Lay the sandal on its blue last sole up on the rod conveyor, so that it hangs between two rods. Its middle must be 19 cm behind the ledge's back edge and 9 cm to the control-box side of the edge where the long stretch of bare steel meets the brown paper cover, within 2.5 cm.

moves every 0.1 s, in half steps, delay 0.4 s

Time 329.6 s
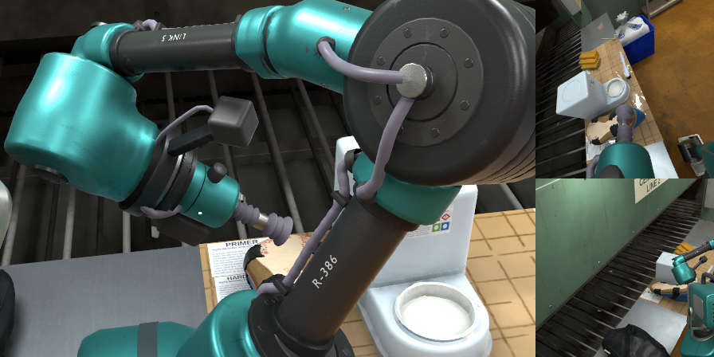C535 R502597369580558512501518402040e523547333

hold
R499502502501498503500
R500504508504498508500
R500508513508496515500
R500512519511492520500
R501514523513490525500
R500514525514490528500
R500514525516490528500
R500516527516490528500
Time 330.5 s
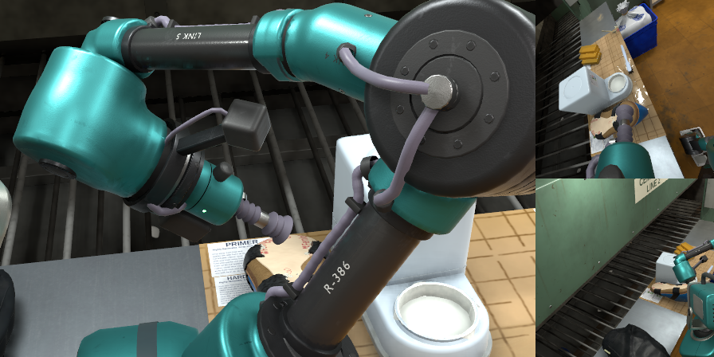C535 R502598372575564516502523403040e526548333

R500516527516490528500e540538485
R500516527514490529500e538540485
R500516527509492530500
R500520534501498530500
R501522536494504527500
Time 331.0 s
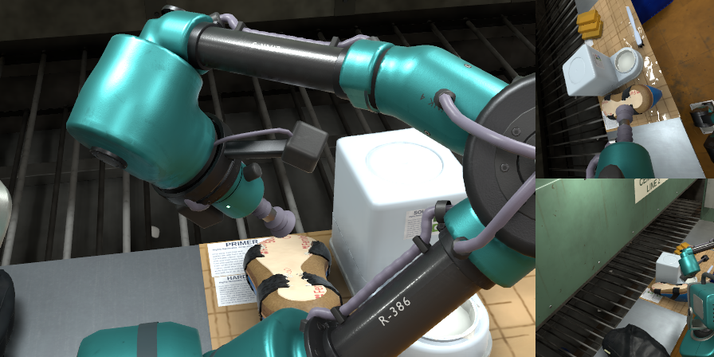C535 R502603379553578533503537407040e538558332

R500520534486508525500
R500520534480510525500
R500522534478512524500
R501526532480510523500
R500530527483510522500
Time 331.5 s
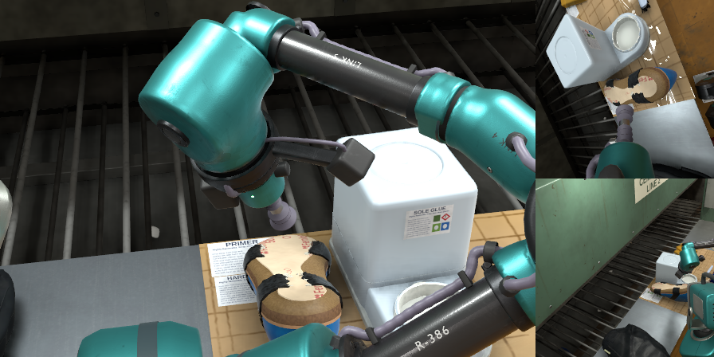C535 R502608389528590533492537407040e548570335

R501534523483508520500
R500536521486508517500
R499532516490506513500
R500528513490504512500
R501522509493504508500
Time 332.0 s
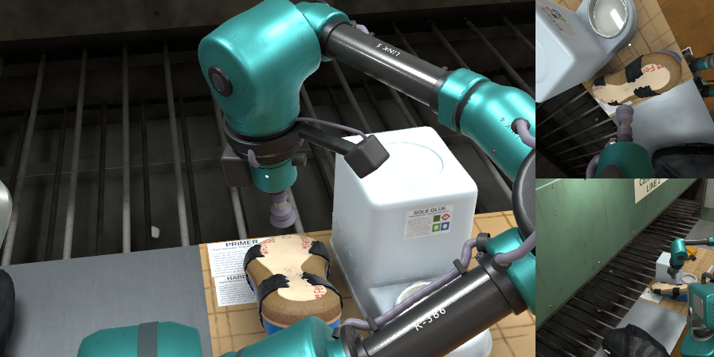C535 R502616397509599513477515404040e549575343

R500516506496504505500
R499508504497502503500
hold
hold
R500502500500500500460
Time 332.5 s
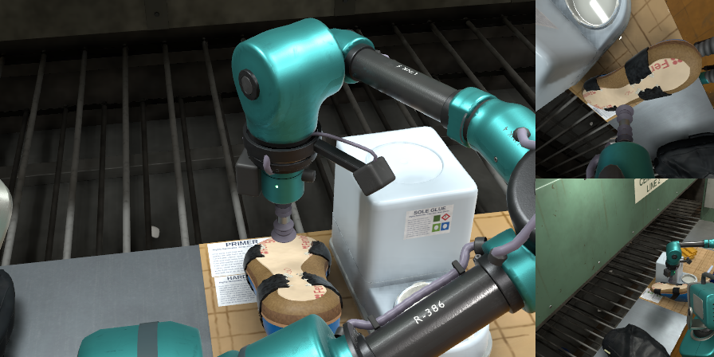C535 R502623400501600505471505404040e550578346

R501512498492500500500
R501522498482500498500
R501528498480500498500
R501530496480500498500
R503530497485500500500
R501530496
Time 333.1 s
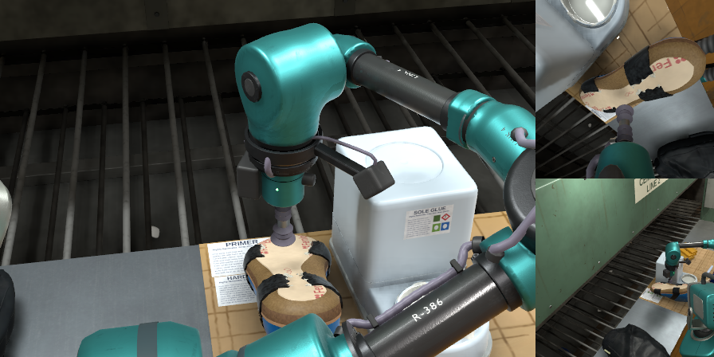C535 R502625400500600499471499404000e548577349

R499526496
R499518496
R501512498
hold
hold
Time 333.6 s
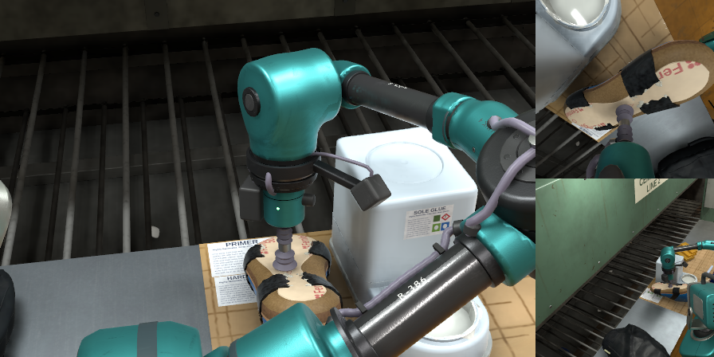C535 R502634399501599487471488405000e547578353

hold
R500486500510500501500
R499470502518500502500
R498460508527498502500e517512474
R497458516530498503500
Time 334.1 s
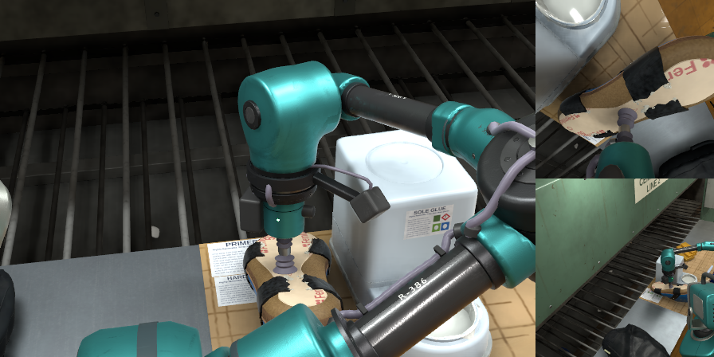C535 R502635399501599486471487405000e547578353

R496462520532498504500
R497468518532496504500
R497472516530496503500
R497476516527496502500
R498480514522498503500
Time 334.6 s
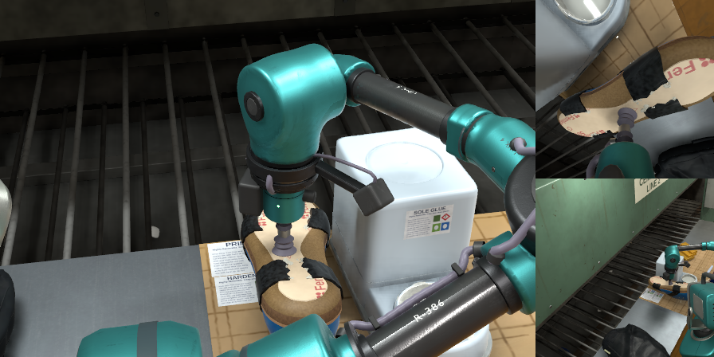C535 R502628401499600505472504404000e551580348

R497484510518498503500
R499490504
R499496502504500499500
hold
hold
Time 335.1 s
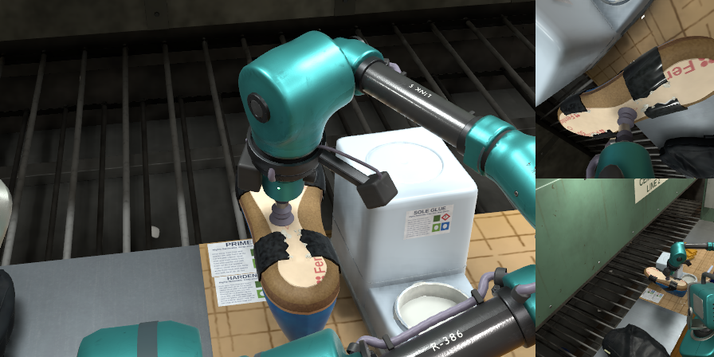C535 R501621406495594532474530408000e554586343

R497494516504500501500
R495492536508500500500
R493490556513500500500
R490488572516500501500
R488488584518500502500
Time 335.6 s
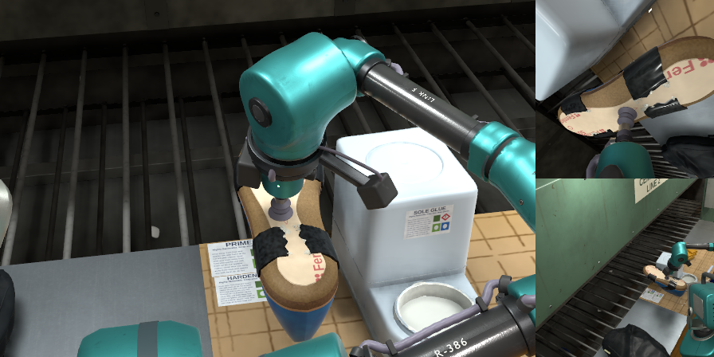C535 R501621407495593535474533409000e554585343

R488488593518500503500
R486490598512500502500
R487494601506500500500
R486496600
R486496598
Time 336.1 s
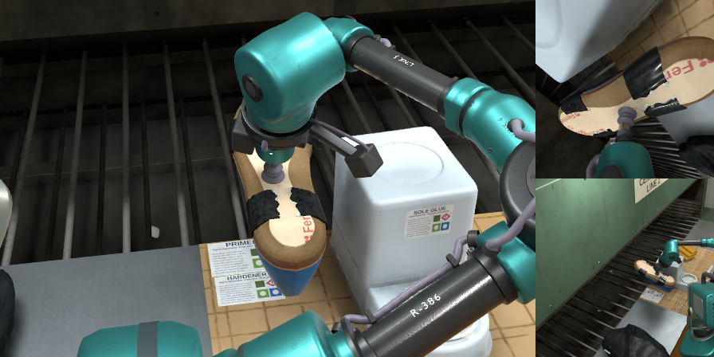C535 R499619426494588547474544414000e546575353

R487502596502500501500
R487514595500500500500e446524573
R490534581492500498500e446536571
R490552566488500498500
R490556553488502498500
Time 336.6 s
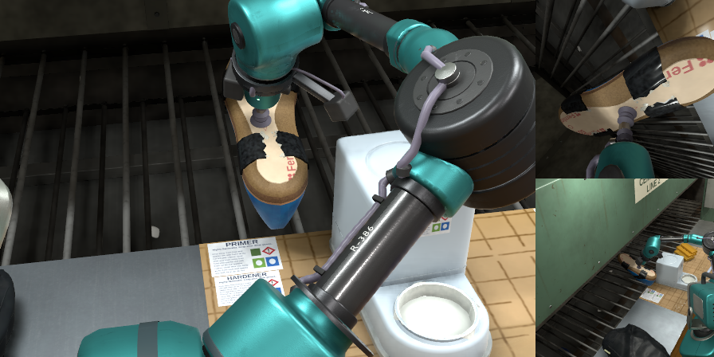C535 R495618454493587549474546415000e531572372

R492554546488502498500
R494550534490500499500
R497546524492500498500e473552533
R497540516494500498500e484552524
R499534510496500499500e491542516
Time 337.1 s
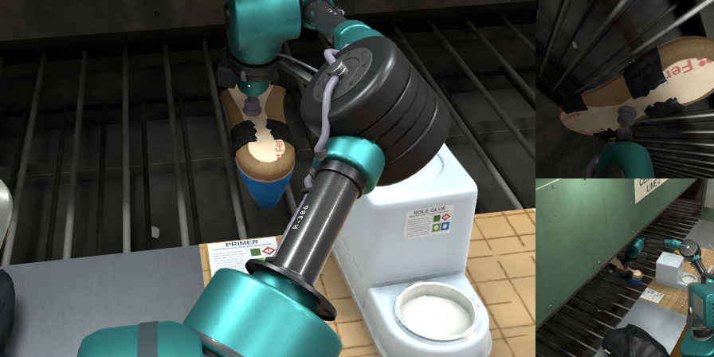C535 R493631473494592539474537411000e516584390

R498524506498500499500e495532511
R499516504498500499500e496526507
R500508500
R500502500
hold
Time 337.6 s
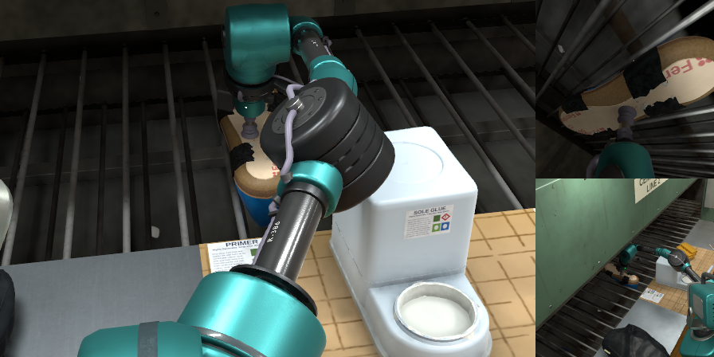C535 R492643479496594533475530408000e511597396

hold
R500506500500500500530
hold
hold
hold
hold
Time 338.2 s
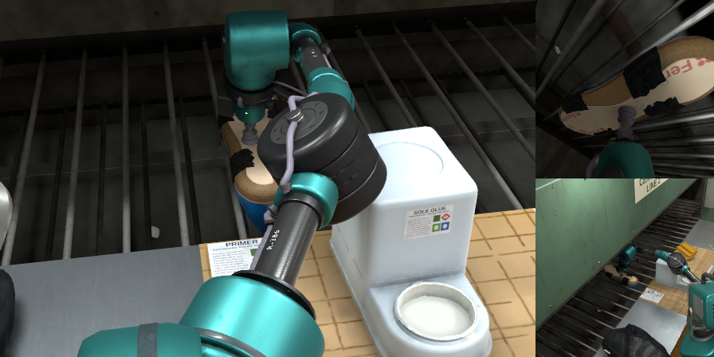C535 R492644479496595532475530408000e511599397

hold
R500498500
R501490496
R501476490
R502460482503500499500
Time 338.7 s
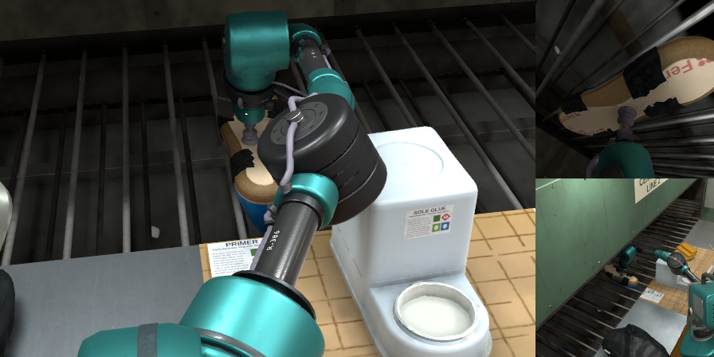C535 R492645479496595532475530408040e511599397

R500448466507496498500
R498442447513492493500
R495440436518490491500
R492442432518490491500e557458446
R493446435517492493500
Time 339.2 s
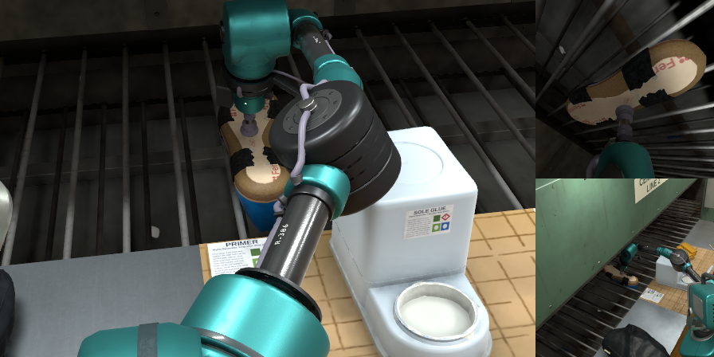C535 R492636475496594534476532408040e516592393

R495452442515492492500
R495460448513492492500
R495464455513492493500
R497470463510494495500
R497474470508496496500
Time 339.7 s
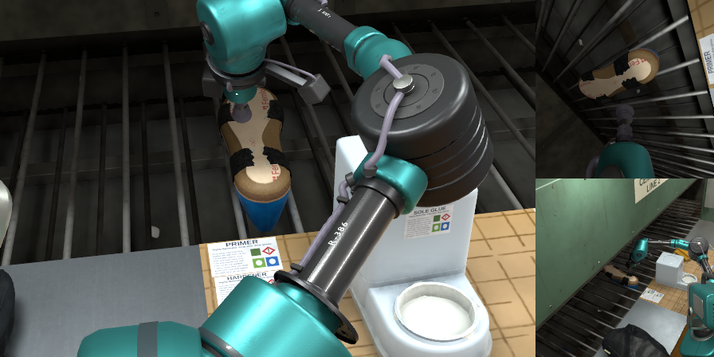C535 R490621457500587549487549414040e531580378

R498482480505498497500
R499494491
hold
R500500500
hold
